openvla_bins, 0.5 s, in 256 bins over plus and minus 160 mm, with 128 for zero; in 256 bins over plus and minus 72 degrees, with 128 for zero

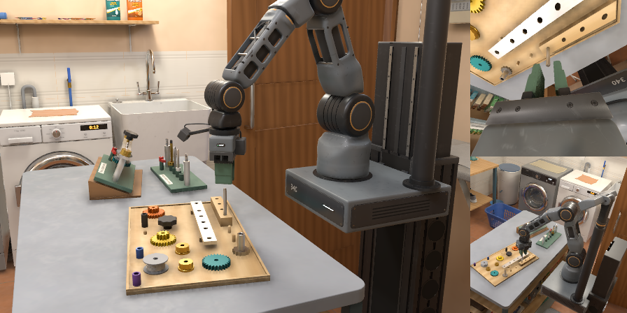R -24 47 1119, 0 97 25, 14 -25 96, 20. Base. Camera 439, 0 -97 -24

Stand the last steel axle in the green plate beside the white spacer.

128 131 128 128 128 128 54 128 128 128
